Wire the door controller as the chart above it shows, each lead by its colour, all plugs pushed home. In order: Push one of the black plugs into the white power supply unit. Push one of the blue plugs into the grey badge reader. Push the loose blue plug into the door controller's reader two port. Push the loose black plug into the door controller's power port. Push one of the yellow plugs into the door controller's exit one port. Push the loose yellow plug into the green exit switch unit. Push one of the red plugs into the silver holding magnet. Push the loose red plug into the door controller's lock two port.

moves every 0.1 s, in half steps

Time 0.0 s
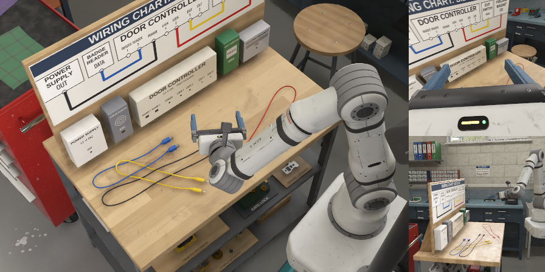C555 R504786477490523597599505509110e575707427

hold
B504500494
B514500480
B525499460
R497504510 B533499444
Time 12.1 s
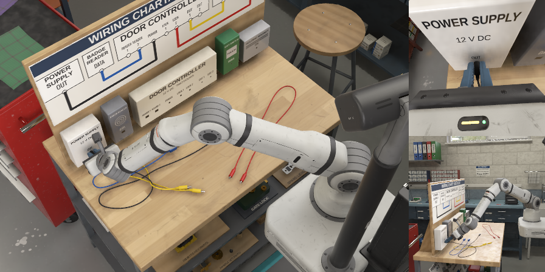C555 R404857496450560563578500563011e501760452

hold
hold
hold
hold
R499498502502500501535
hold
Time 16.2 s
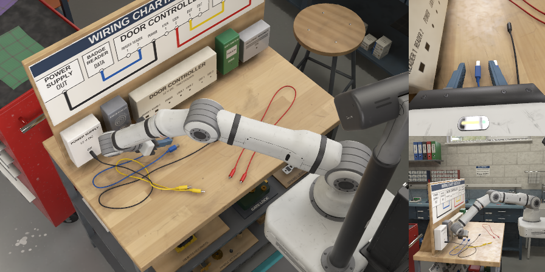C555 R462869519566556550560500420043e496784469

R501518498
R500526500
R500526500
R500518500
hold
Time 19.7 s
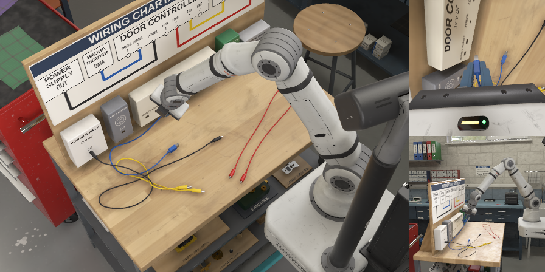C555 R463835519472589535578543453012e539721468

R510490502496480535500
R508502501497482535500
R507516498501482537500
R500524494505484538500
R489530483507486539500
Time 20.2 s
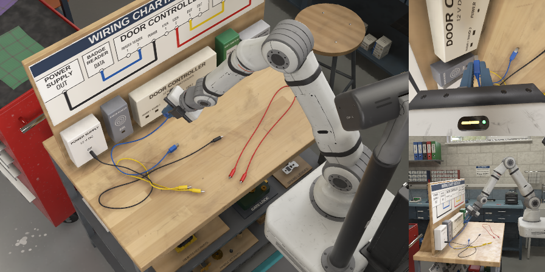C555 R465838519440575529566566465012e545719472

R477532476509488538500
R465534468512490537500
R454536464514492537500
R443538464516494538500
R435540467516494538500
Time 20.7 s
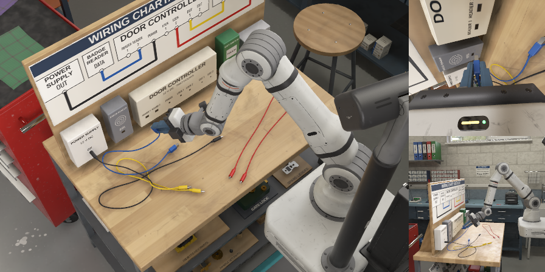C555 R453847511418548530543587478012e531730477

R431540474516494538500
R432538483518494539500
R436534495518494539500
R441532504516494536500
R453526510516496536500
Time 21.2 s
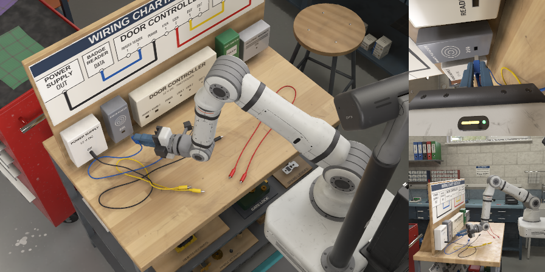C555 R437857509406515531514599494012e511755481

R466518511516496536500
R483510506511496523500
hold
R502498501
hold
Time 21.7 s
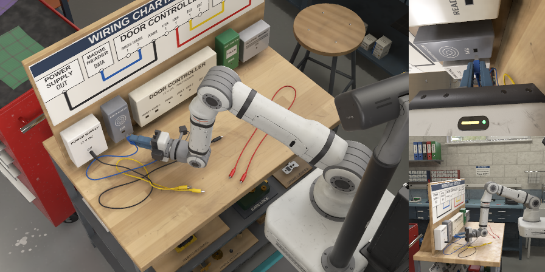C555 R433858510404500529500600500012e506768484

hold
hold
R500498500
R497498503
R495498507
R494498511
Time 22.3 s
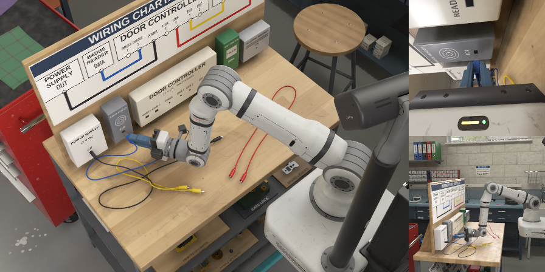C555 R433858511404500529500600500012e507768484

R494500511499502502500
R492500510
R493500508
R494498511
R494498511
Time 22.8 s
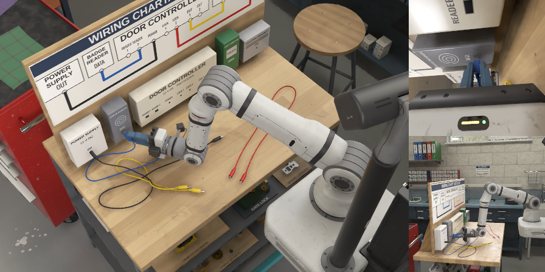C555 R431858514405500530500600500012e507769485

R492498510
R492500510
R491500512
R491500512
R490500515
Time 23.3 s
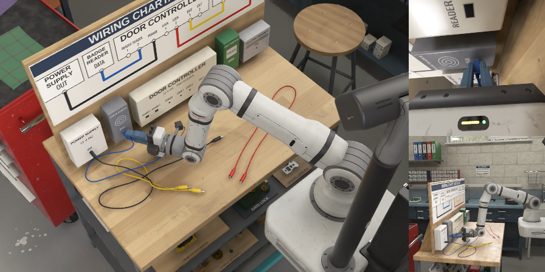C555 R430858515404500529500600500012e507770486

R487500517
R487500519
R487500517
R483500522
R497502503500502500500
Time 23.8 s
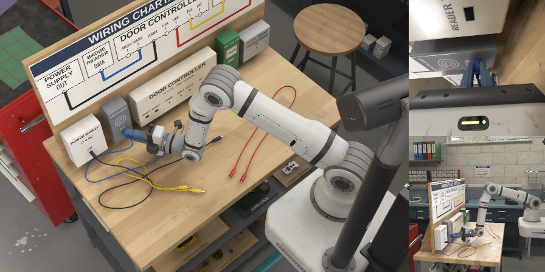C555 R429858516404500528500600500012e507770487

hold
hold
hold
hold
hold
R499500502501502498534
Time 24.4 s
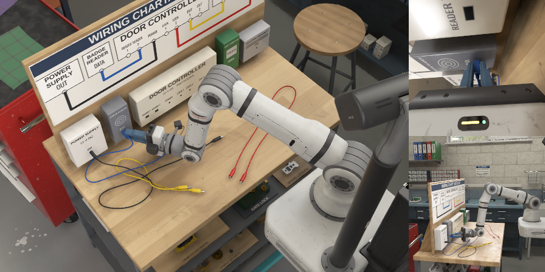C555 R429858516404499529499600500012e507770487

hold
R501500503
R508498501
R518498504
R525498507498500499500
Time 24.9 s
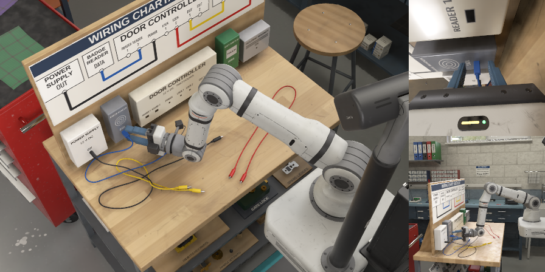C555 R430858516405500530500600500046e507769487

R527490502494498487500
R528482493490498475500
R531470486487498467500
R539468482484498464500
R542466484484498462500
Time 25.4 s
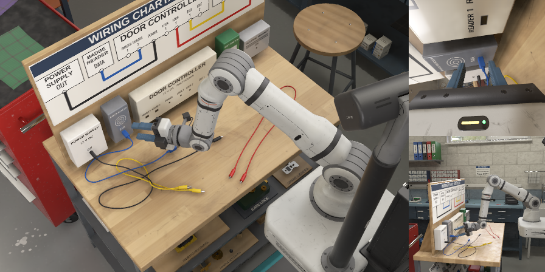C555 R438853515407522528521597491046e516752485

R547466483484498462500
R550466487484500462500
R551470489484500462500
R551474496487502461500
R548476503489504462500
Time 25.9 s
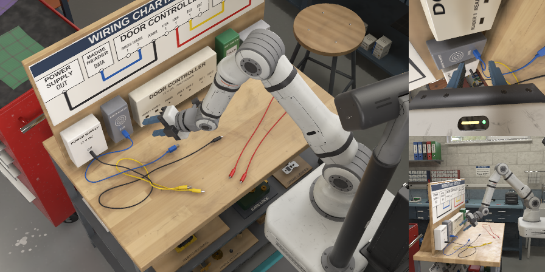C555 R451845511420555523551583479046e532730478

R541480509491508460500
R533482514491510460500
R523486513495512462500
R517488511497514463500
R509494504500516461500
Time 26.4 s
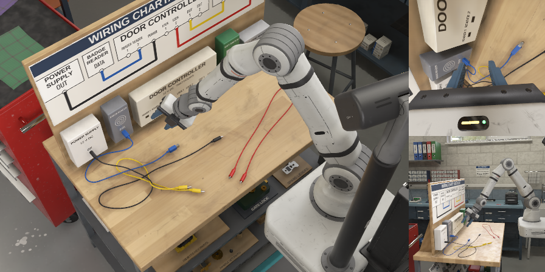C555 R459841514445580525573561469046e540721472

R504496501503518463500
R501504498505518463500
R499508497509518465500
R498516495511518466500
R496524492513520466500
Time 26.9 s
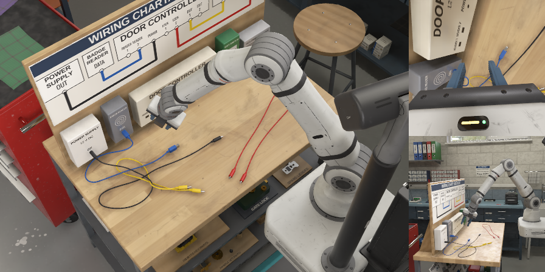C555 R460842514477590536583538459046e533724467

R497532490514520467500
R500536487516520468500
R502540488516520468500
R504544489516520470500
R506548489518518470500
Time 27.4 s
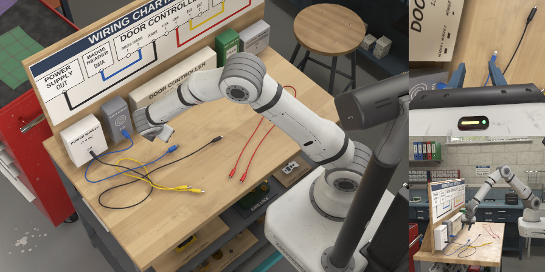C555 R460852511510587549583520447046e518738464

R508548490518518470500
R512546492516520468500
R515544495516520468500
R518542498516520470500
R521538501518520470500
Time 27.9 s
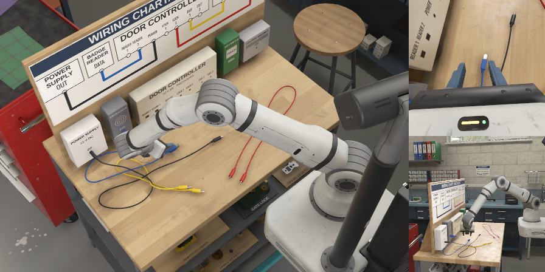C555 R463863509541572556576507435046e504758462

R525530507518520470500
R526524510515518471500
R519514507509512482500
R507504503505504493500
R502498501503500499500
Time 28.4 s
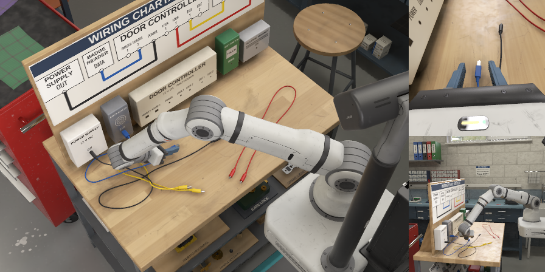C555 R467868511561556556568500427046e498773463

hold
R500502500500500500481
R501506498500506500500
R503514497500510500500
R503524499
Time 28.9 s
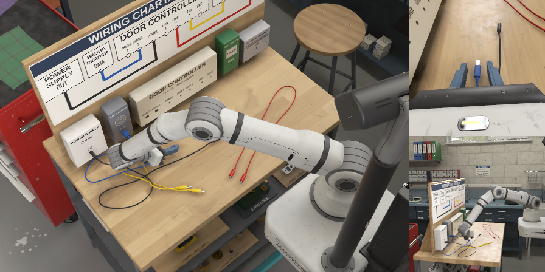C555 R467870511563556555565500424033e497775464

R502528501
R500522500
R500512500
hold
hold
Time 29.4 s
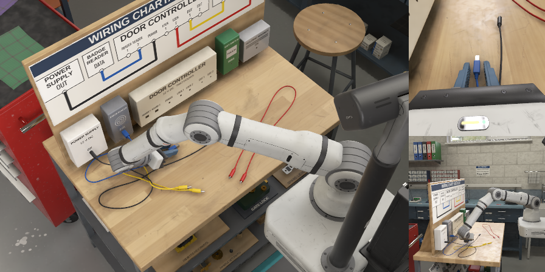C555 R468874511563556554565500424027e496779464

R500500500500500500473
hold
hold
hold
hold
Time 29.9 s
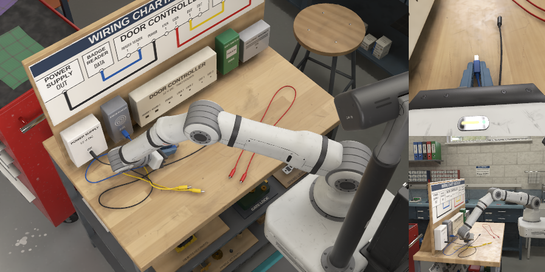C555 R467874511563556554565500424012e496779464

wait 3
R500490500
R498482499499500502500
R491474495493492512500
R482470491489486524500
R479462494487480529500
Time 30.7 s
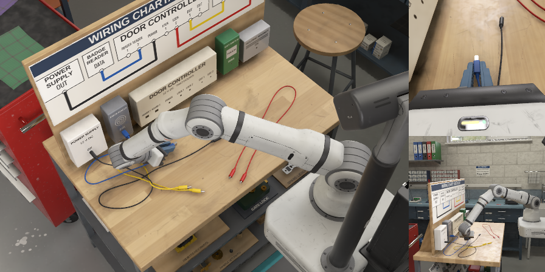C555 R466870510556563555568503427012e499770463

R481458499484480530500
R487454506484480530500
R492450510484480532500
R499448515484480532500
R502446518484480532500
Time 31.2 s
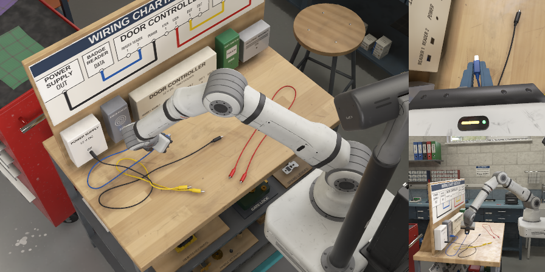C555 R463858512526581552578514440012e511746464

R507448522484480530500
R510450525486480531500
R514454526486482531500
R516458525486482533500
R517464523486480533500
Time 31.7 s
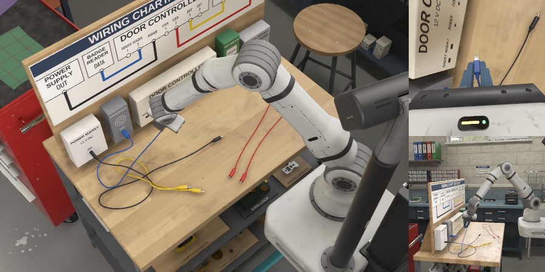C555 R466846518493590543582530451012e529728468

R519470522487480534500
R519478522490480533500
R520486520492480533500
R519494518494482534500
R516500515497482537500
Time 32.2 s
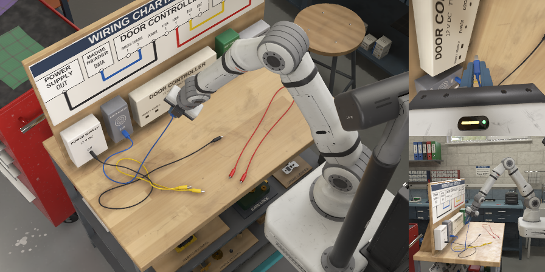C555 R471842523460586531578550461012e543720473

R510506512499482538500
R505512510503484537500
R498518506505488538500
R492522505508490537500
R485526505509492538500
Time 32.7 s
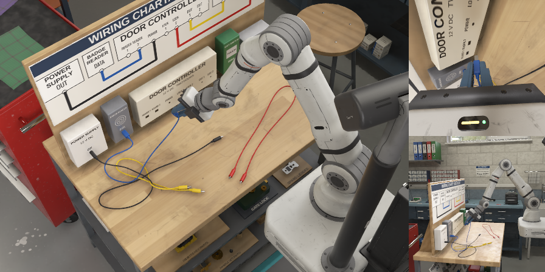C555 R471845525431567526561574472012e544724483

R481528506513494539500
R478530509515494540500
R477532511516496538500
R476532512514496537500
R475528514516498538500
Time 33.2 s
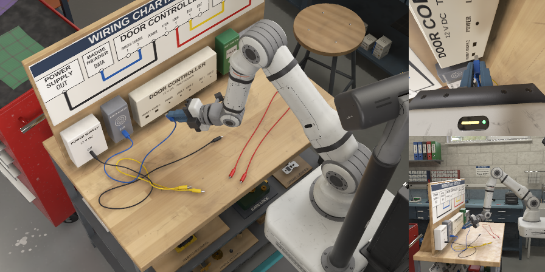C555 R465853528412537529534593485012e533741496

R477524515516498538500
R479522516516498538500
R482516515516498538500
R486510514513498533500
R493504508509500521500
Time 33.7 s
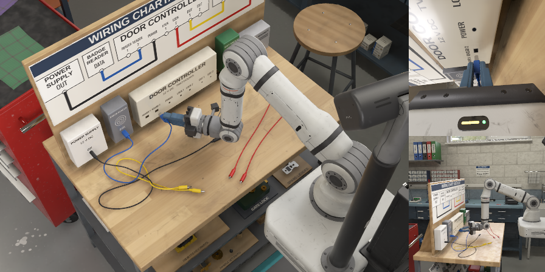C555 R460858532405504530504600498012e524764507

R497500501504500508500
hold
hold
R499500502
R497500503
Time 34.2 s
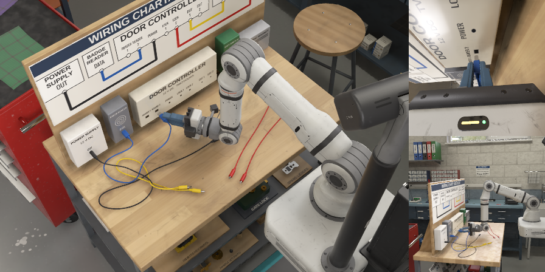C555 R460858532405500530500600500012e523766507

R495500507
R493500508
R492498510
R493498508
R493500508
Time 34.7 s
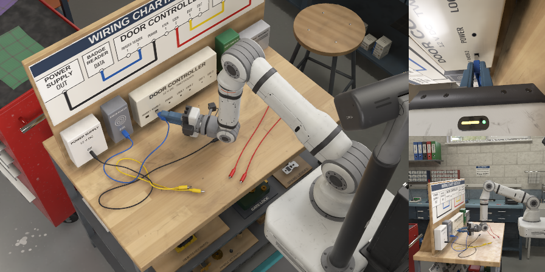C555 R458858534404500530500600500012e523767508

R492500510
R492500510
R490500515
R487500519
R497502501500500500500
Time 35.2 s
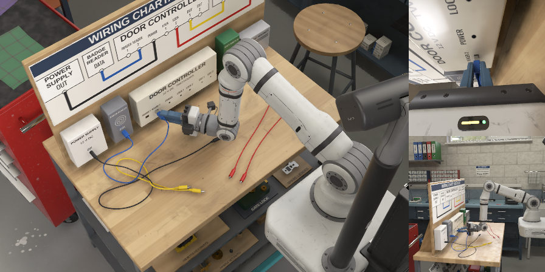C555 R457858534404500528500600500012e524767508

R499500502500504500500
hold
R497498503
hold
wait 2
R499498502
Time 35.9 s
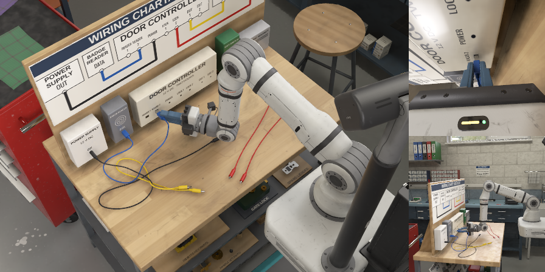C555 R458858534404501529500600500012e523767508

R501498498
R503498497
hold
R501498503
R497498507
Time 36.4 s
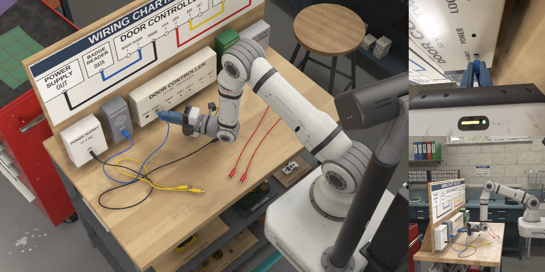C555 R458858534404500529500600500012e523767508

R494498511
R492498510500502500500
R490498509
R489498511
R489498511
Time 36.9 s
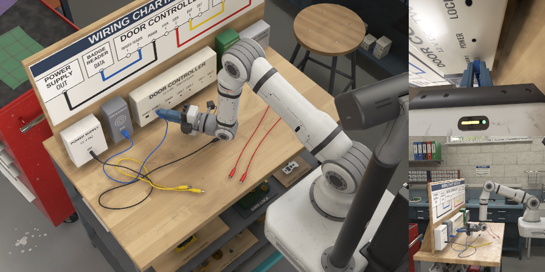C555 R457858536405501530501600499012e523767508

R488498515
R485498516
R485498516
R500500500500500500500
hold
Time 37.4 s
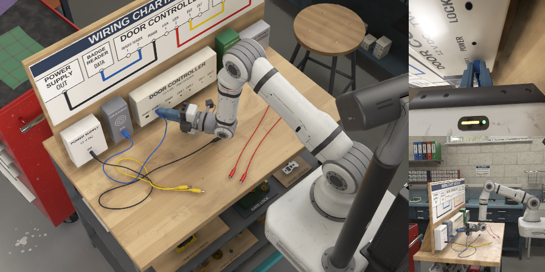C555 R456858537404501529501600499012e524767508

hold
hold
hold
hold
R498498499502502501534
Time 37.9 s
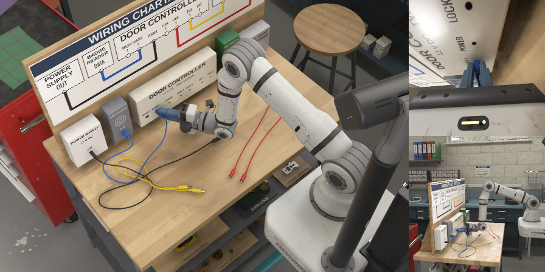C555 R456858537404501529501600499012e524767508

R501498498
R503498499499500502500
R506498500
R517500506
R525498507499500497500
